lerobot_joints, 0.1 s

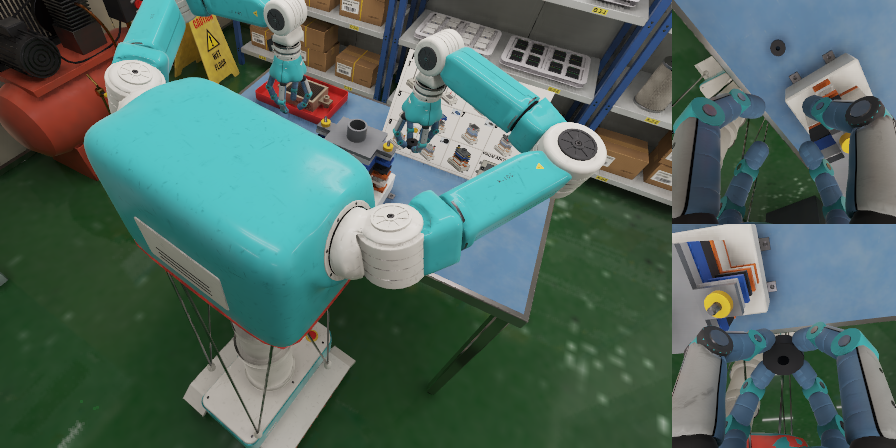R joints 88 50 -63 109 100 -98 -147, 409 -145 267, 0 1 -100, -71 -71 0, 22, tips 0 -18 122, 18 0 122, 0 18 121, -18 0 122. L joints 86 59 -63 124 -78 95 104, 357 173 256, 0 0 -100, 94 34 0, 41, tips 0 27 123, 27 0 122, 0 -27 123, -27 0 123. Torso joints 457. Base. Camera -269 -366 836, 53 31 -79, 58 -81 6
{"right_j1.pos": 88.3, "right_j2.pos": 50.4, "right_j3.pos": -63.1, "right_j4.pos": 108.9, "right_j5.pos": 100.4, "right_j6.pos": -97.7, "right_j7.pos": -147.2, "right_grip.pos": 18, "right_thumb_x.pos": 0.0, "right_thumb_y.pos": -18.1, "right_thumb_z.pos": 121.7, "right_index_x.pos": 17.5, "right_index_y.pos": 0.0, "right_index_z.pos": 121.7, "right_middle_x.pos": 0.0, "right_middle_y.pos": 17.7, "right_middle_z.pos": 121.4, "right_ring_x.pos": -18.1, "right_ring_y.pos": 0.0, "right_ring_z.pos": 121.6, "left_j1.pos": 86.4, "left_j2.pos": 58.6, "left_j3.pos": -62.9, "left_j4.pos": 123.5, "left_j5.pos": -77.7, "left_j6.pos": 94.5, "left_j7.pos": 103.8, "left_grip.pos": 32, "left_thumb_x.pos": 0.0, "left_thumb_y.pos": 27.3, "left_thumb_z.pos": 122.8, "left_index_x.pos": 27.4, "left_index_y.pos": 0.0, "left_index_z.pos": 122.4, "left_middle_x.pos": 0.0, "left_middle_y.pos": -26.8, "left_middle_z.pos": 122.7, "left_ring_x.pos": -26.6, "left_ring_y.pos": 0.0, "left_ring_z.pos": 122.5, "t1.pos": 456.5, "forward.pos": 0.0, "left.pos": 0.0, "turn_left.pos": 0.0}

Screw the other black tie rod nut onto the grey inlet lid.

{"right_j1.pos": 89.9, "right_j2.pos": 42.9, "right_j3.pos": -63.6, "right_j4.pos": 102.8, "right_j5.pos": 98.4, "right_j6.pos": -98.2, "right_j7.pos": -158.1, "right_grip.pos": 6, "right_thumb_x.pos": 0.0, "right_thumb_y.pos": -4.6, "right_thumb_z.pos": 114.1, "right_index_x.pos": -3.2, "right_index_y.pos": 0.0, "right_index_z.pos": 109.4, "right_middle_x.pos": 0.0, "right_middle_y.pos": -2.3, "right_middle_z.pos": 110.3, "right_ring_x.pos": 2.8, "right_ring_y.pos": 0.0, "right_ring_z.pos": 110.2, "left_j1.pos": 80.7, "left_j2.pos": 60.4, "left_j3.pos": -66.9, "left_j4.pos": 126.8, "left_j5.pos": -84.4, "left_j6.pos": 90.1, "left_j7.pos": 118.3, "left_grip.pos": 35, "left_thumb_x.pos": 0.0, "left_thumb_y.pos": 28.4, "left_thumb_z.pos": 123.3, "left_index_x.pos": 29.0, "left_index_y.pos": 0.0, "left_index_z.pos": 123.0, "left_middle_x.pos": 0.0, "left_middle_y.pos": -28.5, "left_middle_z.pos": 123.1, "left_ring_x.pos": -28.8, "left_ring_y.pos": 0.0, "left_ring_z.pos": 123.0, "t1.pos": 456.4, "forward.pos": 0.1, "left.pos": 0.0, "turn_left.pos": 0.0}
